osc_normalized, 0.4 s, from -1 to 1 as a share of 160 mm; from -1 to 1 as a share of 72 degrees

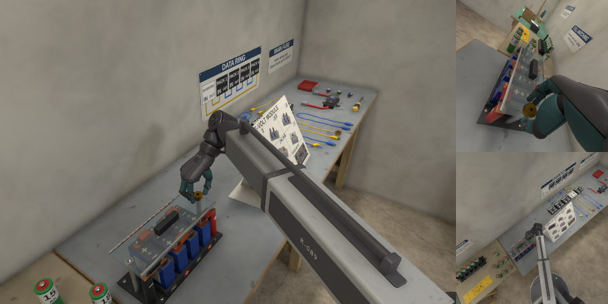R 634 -240 151, 0 -1 -100, 31 95 -1, 34, tips 15 23 122, 24 72 123, 6 73 123, -9 31 79, -18 32 70. Base. Camera 177 283 762, 46 -70 -55, -83 -55 0

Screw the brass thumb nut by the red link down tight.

[0.000, 0.000, 0.000, 0.000, 0.000, 0.000, 0.42, 0.000, 0.031, 0.000, 0.000, -0.033, -0.001, 0.000, -0.026, 0.000, 0.000, 0.000, 0.000, 0.000, 0.000, 0.000, 0.000, 0.000, 0.000]
